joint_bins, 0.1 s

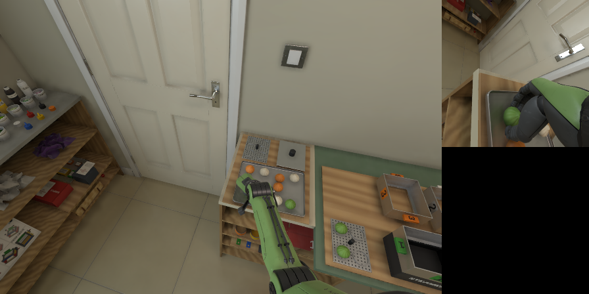R joints 15 0 67 -41 -31, 577 -176 31, 14 -31 -94, 91 41 0, 37, tips 15 21 124, 24 73 125, 6 73 125, -10 41 63. Torso joints 867. Base. Camera 129 -9 821, 67 -8 -74, -11 -99 0

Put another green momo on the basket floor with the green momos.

128 128 129 127 128 56 128 128 128 128 128 128 128 128 128 128 128 128 128 128 128 128
